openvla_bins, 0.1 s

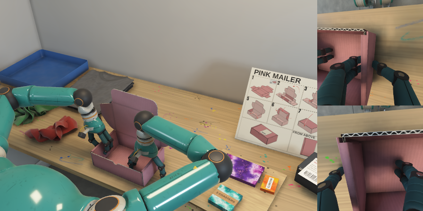R -42 243 1298, 2 81 58, -86 -28 42, 115, tips 0 -66 145, 12 65 146, -12 65 146. L -220 173 1377, 25 86 45, -83 -5 56, 11, tips 0 11 143, 12 -17 146, -12 -17 146. Base. Camera 954, -4 -82 -57

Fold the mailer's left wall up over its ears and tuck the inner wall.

128 128 128 128 128 128 202 128 128 128 128 128 128 128 128 128 128 128 128 128 128 128 0 128 127 128 128 129 128 128 129 129 128 128 128
